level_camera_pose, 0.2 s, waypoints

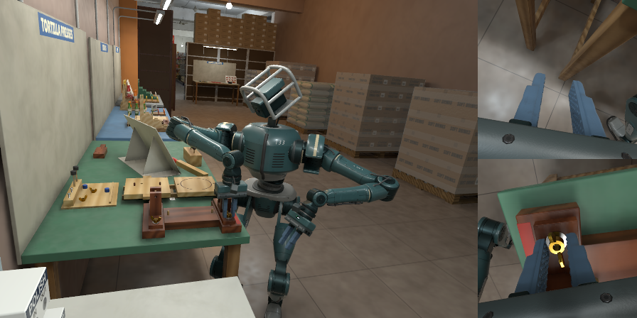R 6 520 1025, 0 100 0, -93 0 -36, 21. L 224 613 1000, -51 82 -28, -48 0 88, 28. Base. Camera 1387, 2 29 96, 100 -8 0
R502630506500600500407500464021 L556653500449582472452500588028 B500500500

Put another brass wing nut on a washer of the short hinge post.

R502630506500600500404500473044
